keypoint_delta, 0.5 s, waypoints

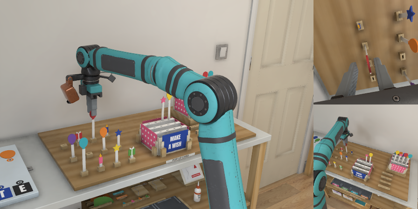R -243 500 1241, 0 100 0, 54 0 -84, 31. Base. Camera 654, 1 35 94, 100 -4 0

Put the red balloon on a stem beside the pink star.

R502498502515501474482501525 B500500500
